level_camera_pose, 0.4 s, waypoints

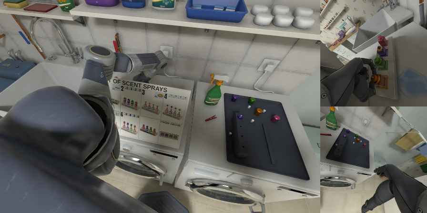R 462 421 -49, 0 100 0, 63 0 78, 96, tips 15 -12 123, 21 106 124, 4 106 125, -13 107 122, -28 104 102. L -116 595 594, 0 100 0, 100 0 4, 3, tips 8 -34 107, 26 -58 108, 6 -45 69, -10 -42 62, -22 -40 56. Base. Head 39 52. Camera 676, 0 79 62, 100 0 0
R615605238500600500563500578096t500500500i500500500m500500500r500500500l500500500 L471649398500600500600500504003t500500500i500500500m500500500r500500500l500500500 B500500500 E500500

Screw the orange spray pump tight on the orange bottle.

L471649399500600500600500504008t495503500i505496500m500500499l501500499
